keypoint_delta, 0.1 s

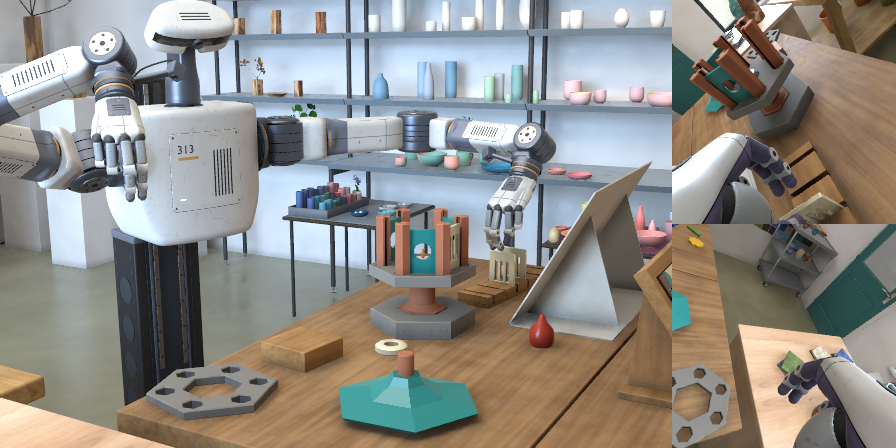R -313 228 1375, 0 100 0, 29 0 -96, 67, tips 15 6 124, 24 88 125, 7 88 126, -10 41 66, -21 39 59. L 337 436 1849, 0 100 0, 64 0 77, 25, tips 15 -27 124, 24 -66 126, 6 -67 126, -10 -40 66, -22 -39 59. Base. Camera 547, 0 21 98, 100 2 0

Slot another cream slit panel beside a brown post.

R500500500499500504501500496t500500500i500500500m500500500r500500500l500500500 L501515501493500492506500507t500496501i500507500m500505500r500500500l500500500
